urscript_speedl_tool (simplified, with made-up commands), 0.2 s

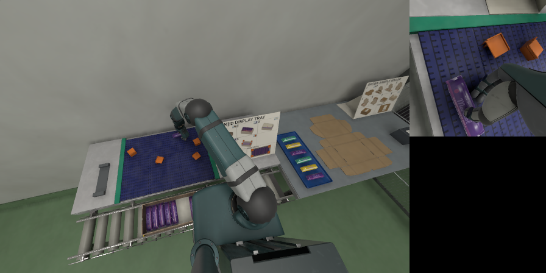R -173 833 581, -41 83 38, 59 56 -57, 21, tips 15 28 125, 21 65 125, 4 65 125. Base. Head -7 56. Camera 1718, 0 83 56, 100 0 0

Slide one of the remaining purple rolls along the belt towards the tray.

speedl(in_tool([-0.078, -0.024, 0.017, 0.02, -0.02, -0.09]), a=5)
rq_move(206)
set_thumb([0.000, 0.000, 0.000])
set_index([0.000, 0.000, 0.000])
set_middle([0.000, 0.000, 0.000])
set_base([0.000, 0.000, 0.00])
set_head([0.00, 0.00])
